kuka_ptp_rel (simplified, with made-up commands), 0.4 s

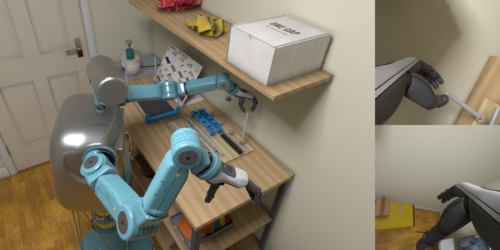R joints 119 64 -44 75 66 -115 9, 438 -515 512, 9 -1 -100, 98 -17 9, 96, tips 15 -12 123, 21 106 124, 4 106 125. L joints 87 16 -46 44 38 -61 16, 769 223 249, 24 -1 -97, -97 4 -24, 26, tips 15 -26 124, 24 -67 125, 6 -67 125. Torso joints 309. Base. Camera 234 -960 1122, 14 77 -62, 99 -15 4

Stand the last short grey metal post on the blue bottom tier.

R: PTP_REL {A1 0.27, A2 -0.12, A3 -0.01, A4 -0.17, A5 -0.11, A6 -0.14, A7 -0.09}
L: PTP_REL {A1 -3.43, A2 1.20, A3 -2.62, A4 1.51, A5 0.28, A6 3.57, A7 2.20}
L: GRIP(25.7)
SET_torso({t1 -1.0})
